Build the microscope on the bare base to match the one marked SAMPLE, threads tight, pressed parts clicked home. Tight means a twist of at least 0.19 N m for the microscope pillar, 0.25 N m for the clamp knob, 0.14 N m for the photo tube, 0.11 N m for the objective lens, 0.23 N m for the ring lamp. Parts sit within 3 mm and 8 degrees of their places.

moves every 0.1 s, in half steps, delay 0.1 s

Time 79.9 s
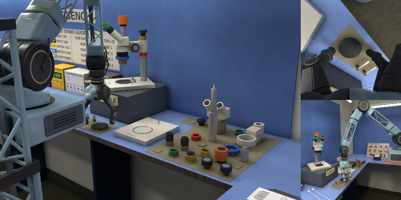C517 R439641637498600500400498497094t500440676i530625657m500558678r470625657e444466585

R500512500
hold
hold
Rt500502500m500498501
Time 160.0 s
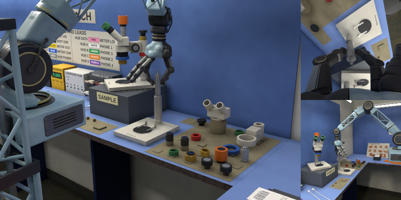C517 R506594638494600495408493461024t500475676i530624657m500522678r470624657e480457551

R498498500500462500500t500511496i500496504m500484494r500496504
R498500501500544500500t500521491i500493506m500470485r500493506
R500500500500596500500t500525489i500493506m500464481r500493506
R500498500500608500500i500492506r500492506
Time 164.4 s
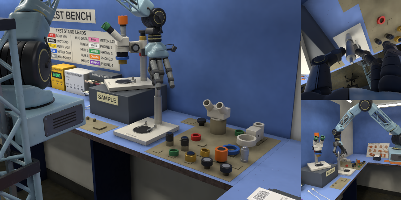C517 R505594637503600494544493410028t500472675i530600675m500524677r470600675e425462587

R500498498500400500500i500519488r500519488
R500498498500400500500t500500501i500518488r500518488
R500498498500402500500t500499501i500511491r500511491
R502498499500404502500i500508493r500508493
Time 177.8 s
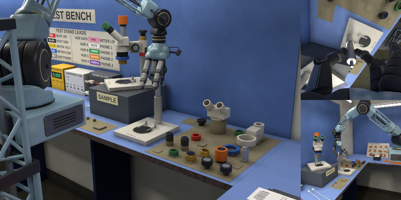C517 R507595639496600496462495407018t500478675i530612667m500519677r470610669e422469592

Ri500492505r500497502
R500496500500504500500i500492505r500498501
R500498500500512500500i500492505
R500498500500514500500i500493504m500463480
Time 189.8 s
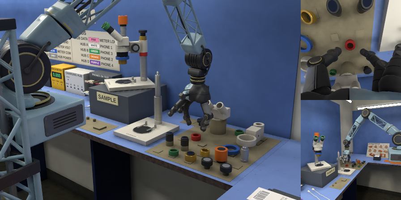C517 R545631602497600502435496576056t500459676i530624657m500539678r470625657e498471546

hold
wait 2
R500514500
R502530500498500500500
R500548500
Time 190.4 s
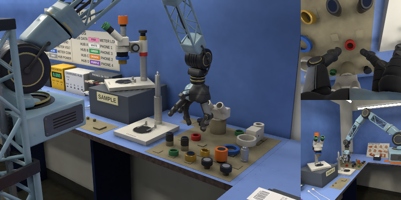C517 R545632602497600502436496576056t500459676i530624657m500539678r470625657e499472547

R500554500
R500544500
R500528500
R498512500
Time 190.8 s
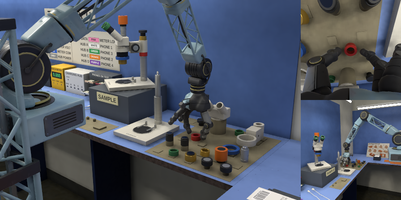C517 R545642602497600501436497576056t500459676i530624657m500539678r470625657e502478550

hold
hold
Rt500502500m500498500
Rt500506500m500494500
Rt500509500m500491500
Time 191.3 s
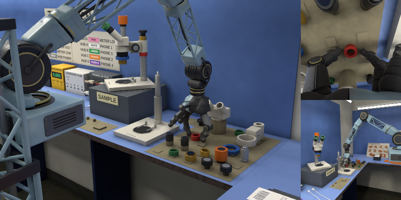C517 R545643602497600501435497576056t500459676i530624657m500539678r470625657e502479551

Rt500512500m500489500
Rt500504499m500495499r500499501
Rt500510497i500495504m500486496r500495505
Rt500505498i500499500m500494498r500499501
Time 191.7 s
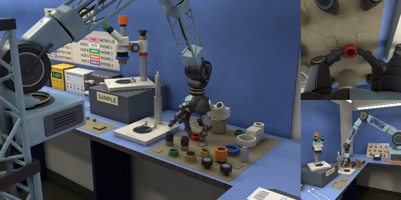C517 R545643602497600501435497576037t500469676i530624657m500529678r470625657e502479551

Rt500512497i500495504m500484495r500496504
Rt500518495i500493506m500474491r500494505
Rt500520494i500492506m500471489r500492506
Ri500492506r500492506
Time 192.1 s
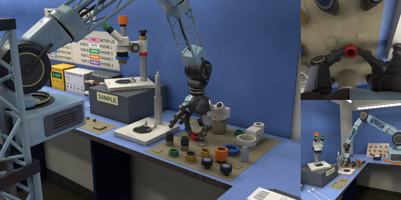C517 R545643602497600501436497576033t500471675i530619661m500527677r470620661e502479551

Rt500518494i500492505r500492506
Ri500492505r500492505
Ri500492505r500492505
Ri500492505r500493505
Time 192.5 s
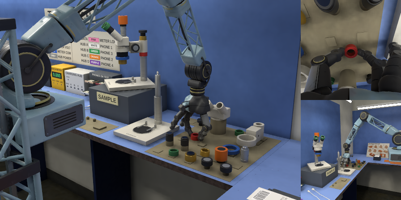C517 R545643602497600501436497576033t500471675i530612667m500527677r470611668e502479550

R500498500500498500500i500492505r500492504
R500486500i500492505r500495503
R500466500i500492505r500499500
R497432503i500492504r500498501
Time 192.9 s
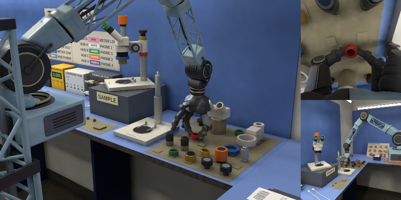C517 R545642602497600502435497576033t500471675i530603672m500527677r470601674e502479550

R494404507
R486380515
R480370522
R475362527
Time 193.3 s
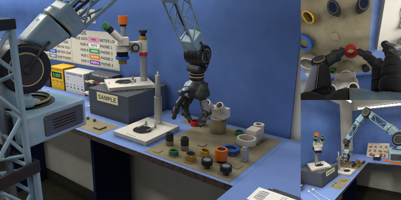C517 R543625603497600502435497576033t500471675i530596676m500527677r470599675e495467545

R475362525e435432479
R475362525
R472364528
R469372531
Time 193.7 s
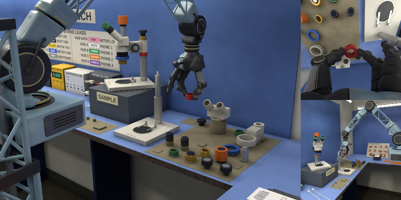C517 R538597608498600502435497576033t500471675i530596676m500527677r470599675e482452540

R464384538
R445414556
R425446576
R416474586
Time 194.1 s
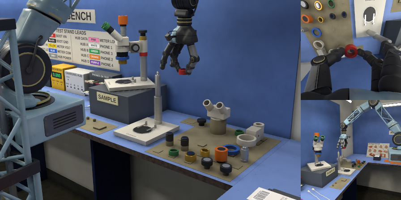C517 R528573618497600502435497576033t500471675i530596676m500527677r470599675e469443539

R416486586498500501500
R429494571
R445498556
R464500536
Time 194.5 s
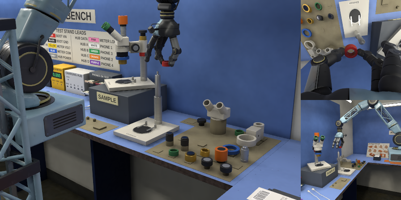C517 R514570633497600501435498576033t500471675i530596676m500527677r470599675e465444545

R478500521
R489500510
R495500505501500502500
hold
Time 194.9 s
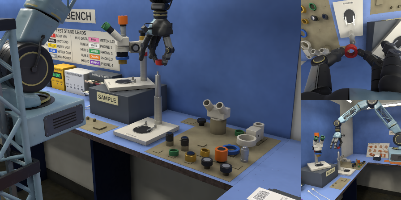C517 R509570638497600500435498576033t500471675i530596676m500527677r470599675e464445548

hold
hold
R500500500
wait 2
R496510499500500498500
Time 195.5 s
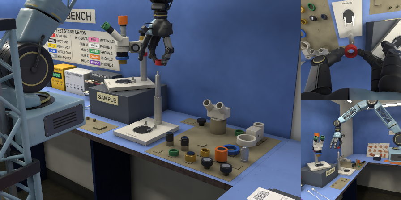C517 R509570638496600501435497576033t500471675i530596676m500527677r470599675e464445548

R490522498
R486536499500500498500
R486544499
R490542498500500498500
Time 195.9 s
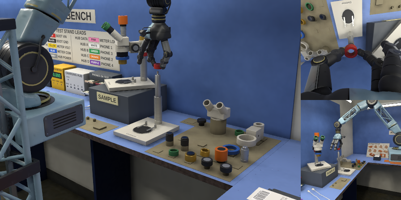C517 R507575638497600501435497576033t500471675i530596676m500527677r470599675e464445549

R496530499
R500516500
hold
hold
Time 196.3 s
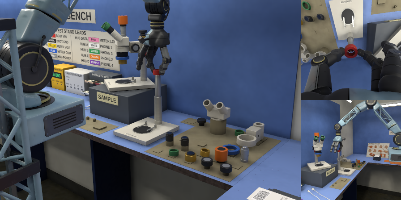C517 R506581638498600501435498576033t500471675i530596676m500527677r470599675e464447551

R500500500
hold
R500502500
R498504500
R498508500
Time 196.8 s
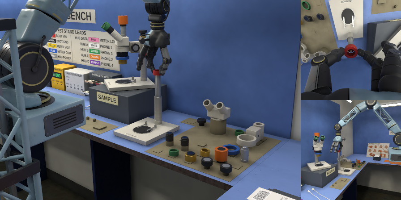C517 R506581638498600501435498576033t500471675i530596676m500527677r470599675e465447551

hold
hold
hold
R500512498
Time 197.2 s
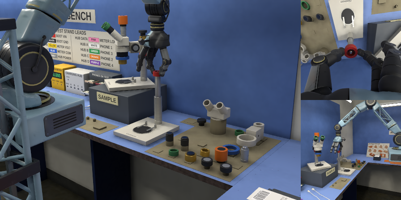C517 R506582638498600501435498576033t500471675i530596676m500527677r470599675e465447551

R500530498
R500550500
R500562500
R500570500
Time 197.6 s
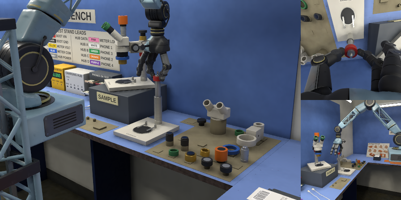C517 R506589638498600501435498576033t500471675i530596676m500527677r470599675e466449553

R500568498
R500560498
R500546500
R500534500
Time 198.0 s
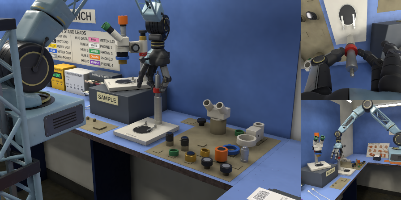C517 R506602638498600501435498576033t500471675i530596676m500527677r470599675e470455558

R500522500
hold
hold
Rt500514496i500499500m500478493r500499500
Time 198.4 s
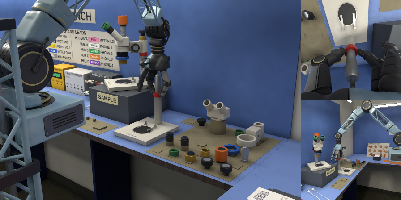C517 R506606638498600501435498576033t500471675i530595676m500527677r470598675e472457560

Rt500505499m500492498
Rt500499500i500501500m500500501r500501500
Ri500501500m500501500r500501500
Rt500499500
Rt500499500m500500499
Rt500497500m500502500
Rt500492500i500509495m500507500r500508495
Rt500489500i500517490m500511500r500514491
Rt500492500i500517490m500508500r500519487
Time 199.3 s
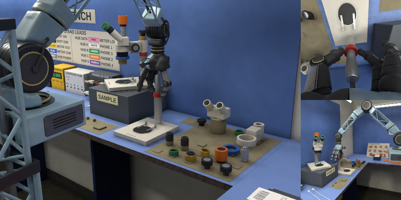C517 R506606638498600501435498576045t500465676i530600674m500533678r470603673e472457560

Ri500516489r500515489
Ri500513491r500512491
R500498500i500510492r500508494
R500484500i500506495
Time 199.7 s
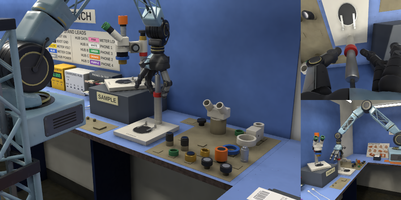C517 R506606638498600501435498576057t500459676i530618662m500539678r470620661e472457560

R500466500i500502498
R500438500i500505496
R500416500r500501499
R500404500
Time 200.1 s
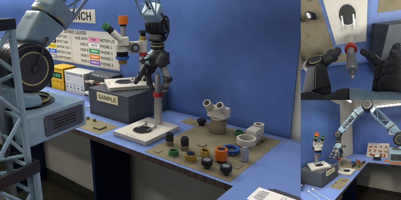C517 R506600638498600501435498576057t500459676i530621660m500539678r470623658e470454557

R500404500i500501499
R500414500r500502498
R500426500
R500448500
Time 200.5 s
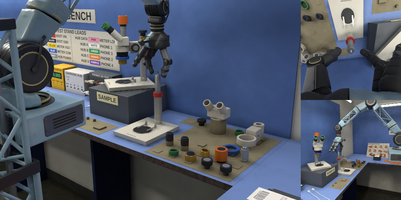C517 R506581638498600502435497576057t500459676i530625657m500539678r470623659e465447550

R502466500
R500486500
R500496500
hold
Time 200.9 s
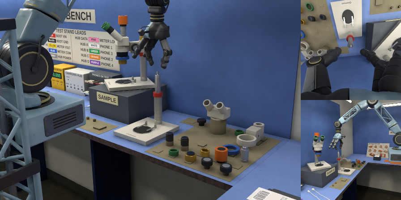C517 R506573638498600502435497576057t500459676i530625657m500539678r470623659e463444548

hold
Rt500497501i500498502m500503501r500501499
Rt500485504i500490508m500515504r500494505
Rt500466505i500480515m500530504r500481513
Rt500454500i500472518m500544500r500479514
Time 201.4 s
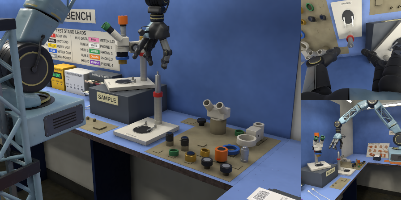C517 R506573638498600501435498576084t500446680i530616664m500553682r470615666e463444548

Rt500460496i500476513m500533497r500477512
Rt500476495i500483508m500520497
Rm500510497
Rr500498499
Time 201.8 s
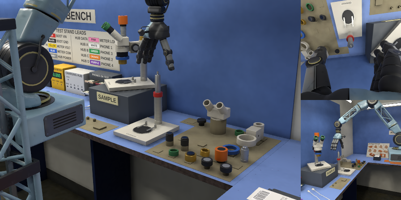C517 R506573638498600501435498576152t500410677i530592677m500586679r470591678e463444548

Rm500503499
R507498496t500502499i500496500m500497499r500496500
R519496490t500506499i500493500m500493500r500494500
R541490477500498500500t500509499i500490500m500490500r500491500
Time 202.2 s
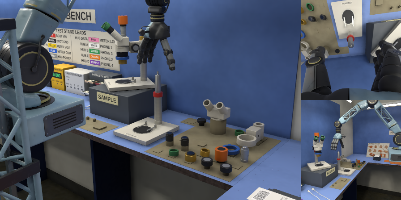C517 R507573637498600501435498576152t500411676i530587678m500586678r470587678e463444547

R565484463t500510500i500490500m500490500r500490500
R589476450502496500500t500510500i500490500m500489500r500489500
R605474442502496500500t500508500i500490500m500489500r500489500
R613472438500496500500t500507500i500489500m500489500r500489500
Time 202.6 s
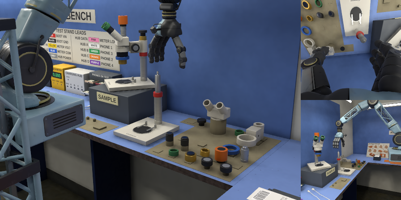C517 R521569630498600502433497574130t500421676i530575678m500574678r470575678e467444543

R613474438500496500500t500506500i500489500m500489500r500489500
R613478438500496500500t500507500i500489500m500489500r500489500
R613482438500494500500t500508499i500489500m500489500r500489500
R614490440500494500500t500508499i500489500m500489500r500489500
